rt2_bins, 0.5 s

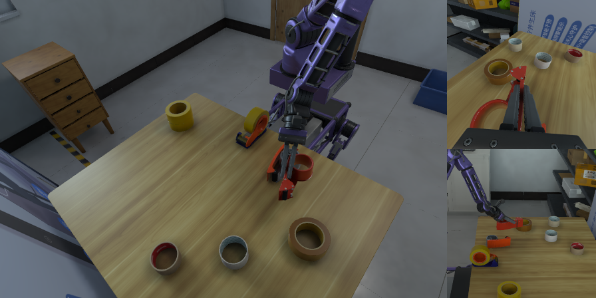R 491 252 130, 73 33 -60, 41 -91 0, 8. Camera 916 480 780, -44 -51 -74, -67 73 -11

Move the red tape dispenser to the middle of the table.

0 189 52 128 128 128 69 255
